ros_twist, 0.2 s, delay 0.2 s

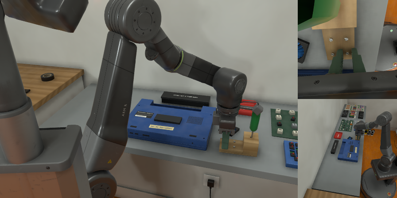R 276 -413 849, 0 0 -100, -97 25 0, 17. Base. Camera -486 -192 1438, 88 3 -47, 0 -100 -5

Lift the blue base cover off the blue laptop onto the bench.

twist: {linear: {x: 0.001, y: 0.000, z: 0.062}, angular: {x: 0.00, y: 0.00, z: 0.00}}
gripper: {position: 0.017}
cmd_vel: {linear: {x: 0.000, y: 0.000}, angular: {z: 0.00}}
